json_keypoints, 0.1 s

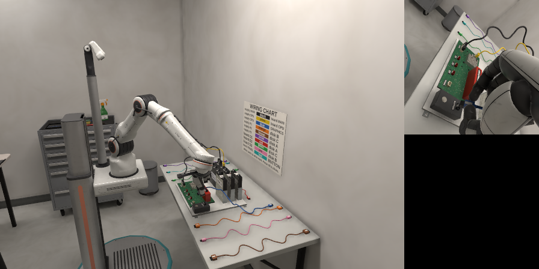R 418 -364 150, 18 8 -98, 11 99 10, 2, tips 25 49 155, 26 80 157, 9 64 89, -14 60 80, -31 60 72. Base. Camera 36 -1452 814, 33 90 -29, 94 -34 -1
{"arm": {"points": [396.6, -372.9, 267.9, 417.3, -374.3, 149.3, 419.6, -352.9, 151.4], "thumb": [24.9, 49.2, 154.9], "index": [25.7, 80.3, 157.1], "middle": [9.0, 64.0, 89.1], "ring": [-14.1, 60.5, 79.7], "little": [-31.1, 59.5, 72.5]}, "base": [0.0, 0.0, 0.000]}

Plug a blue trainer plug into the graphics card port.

{"arm": {"points": [396.2, -347.8, 262.6, 440.8, -348.6, 150.8, 442.2, -328.7, 153.0], "thumb": [26.8, 65.7, 146.5], "index": [28.7, 64.9, 148.7], "ring": [-14.2, 60.4, 79.8], "little": [-30.5, 59.5, 72.5]}, "base": [0.0, 0.1, 0.000]}
